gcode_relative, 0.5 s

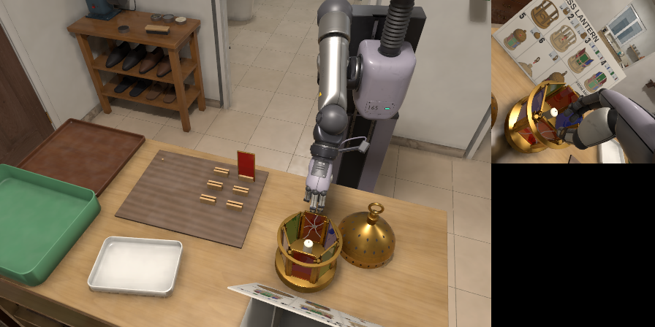R 582 -201 193, 4 -1 -100, 98 -21 4, 17, tips 13 24 104, 20 54 106, 5 55 105, -8 34 56. Base. Camera 1156 -276 893, -70 -12 -71, -14 99 -3

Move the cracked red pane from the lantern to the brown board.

G91 G1 X-0.3 Y-0.5 Z-20.8
